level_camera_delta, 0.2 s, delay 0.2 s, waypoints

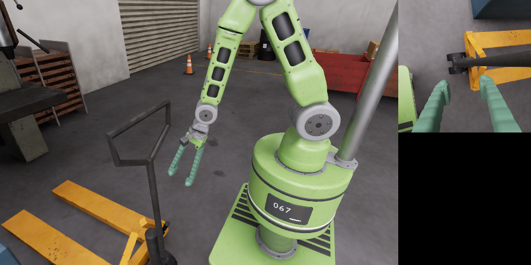R -75 613 691, -32 95 4, -85 -30 42, 60. Camera 1515, 0 51 86, 100 0 0

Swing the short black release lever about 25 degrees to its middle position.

R493590543497500497500
